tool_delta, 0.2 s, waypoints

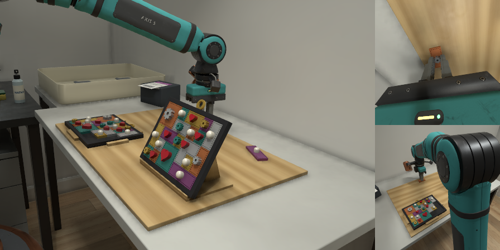R 62 323 982, 0 100 0, -89 0 -45, 16. Camera 354, 1 32 95, 100 -3 0

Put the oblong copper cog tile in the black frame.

R500500491500500500484
